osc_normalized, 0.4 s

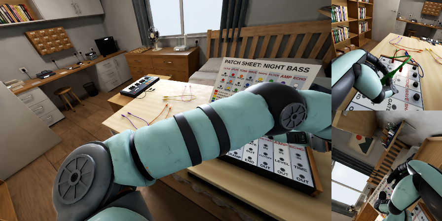R 525 -205 1201, 21 95 23, 96 -16 -22, 12, tips 15 22 90, 14 57 91, 5 36 62. L 566 133 958, 44 68 -58, 84 -54 -1, 0, tips 14 -30 90, 16 -47 91, 6 -38 52. Base. Head 53 32. Camera 143 69 1331, 40 68 -61, 79 -60 -15

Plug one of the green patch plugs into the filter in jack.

[0.000, 0.000, 0.000, 0.000, 0.000, 0.000, 0.70, 0.000, 0.000, 0.000, 0.000, 0.000, 0.000, 0.000, 0.000, 0.000, 0.222, -0.113, -0.351, 0.132, -0.132, -0.493, 1.00, 0.000, 0.000, 0.000, 0.000, 0.000, 0.000, 0.000, 0.000, 0.000, 0.000, 0.000, 0.000, 0.000, 0.000]
